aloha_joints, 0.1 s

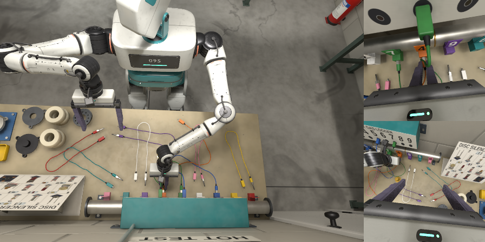R joints 122 53 -84 125 99 -96 72, 416 -197 377, 44 1 -90, 2 -100 0, 128. L joints 81 13 -100 73 58 -64 70, 632 42 69, 48 -1 -88, -2 -100 0, 12. Torso joints 355. Base. Camera 671 28 1214, -32 9 -94, 2 100 9
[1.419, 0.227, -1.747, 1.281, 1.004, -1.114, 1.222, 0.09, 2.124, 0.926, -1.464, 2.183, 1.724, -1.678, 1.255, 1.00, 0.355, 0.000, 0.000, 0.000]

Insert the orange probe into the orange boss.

[1.420, 0.228, -1.747, 1.289, 1.003, -1.117, 1.228, 0.23, 2.124, 0.926, -1.464, 2.183, 1.723, -1.678, 1.255, 1.00, 0.356, 0.000, 0.000, 0.000]
